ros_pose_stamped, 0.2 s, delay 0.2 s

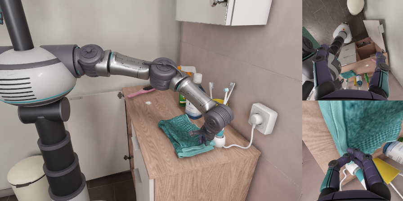R -96 -555 870, 51 0 -86, 84 18 51, 0, tips 0 3 91, 8 -5 95, -8 -5 95. L 262 170 1263, 0 0 -100, 94 -34 0, 83, tips 0 50 96, 8 -49 97, -8 -49 97. Camera -618 -322 1290, 90 -8 -43, -10 -100 -1
right_pose: {position: {x: -0.0959, y: -0.5549, z: 0.8699}, orientation: {x: 0.616, y: 0.741, z: 0.172, w: 0.204}}
right_gripper: {position: 0.0000}
right_thumb: {thumb_x: 0.0000, thumb_y: 0.0025, thumb_z: 0.0905}
right_index: {index_x: 0.0076, index_y: -0.0050, index_z: 0.0947}
right_middle: {middle_x: -0.0076, middle_y: -0.0050, middle_z: 0.0948}
left_pose: {position: {x: 0.2615, y: 0.1699, z: 1.2632}, orientation: {x: 0.820, y: 0.572, z: 0.000, w: 0.002}}
left_gripper: {position: 0.0832}
left_thumb: {thumb_x: 0.0000, thumb_y: 0.0500, thumb_z: 0.0960}
left_index: {index_x: 0.0076, index_y: -0.0493, index_z: 0.0967}
left_middle: {middle_x: -0.0076, middle_y: -0.0493, middle_z: 0.0967}

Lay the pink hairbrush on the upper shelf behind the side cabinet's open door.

right_pose: {position: {x: -0.0942, y: -0.5321, z: 0.9007}, orientation: {x: 0.597, y: 0.764, z: 0.146, w: 0.197}}
right_gripper: {position: 0.0153}
right_thumb: {thumb_x: 0.0000, thumb_y: -0.0165, thumb_z: 0.0955}
right_index: {index_x: 0.0076, index_y: 0.0159, index_z: 0.1006}
right_middle: {middle_x: -0.0076, middle_y: 0.0159, middle_z: 0.1008}
left_pose: {position: {x: 0.2616, y: 0.1700, z: 1.2634}, orientation: {x: 0.820, y: 0.572, z: 0.000, w: 0.002}}
